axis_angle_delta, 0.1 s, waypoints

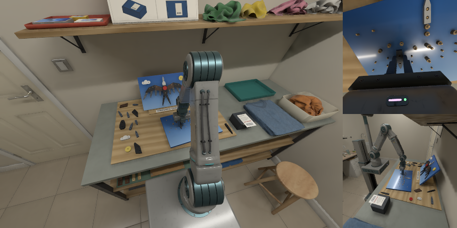R 483 -66 872, -1 0 -100, -5 -100 0, 17. Base. Head -14 47. Camera 0 130 1543, 66 -17 -73, -25 -97 0

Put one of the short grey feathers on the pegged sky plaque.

position: 0.0 0.0 -0.5; rotation: 0.67 0.27 -0.69 0.2; gripper: 0.0
base: 0.0 0.0 0.0
head: 0.1 0.0
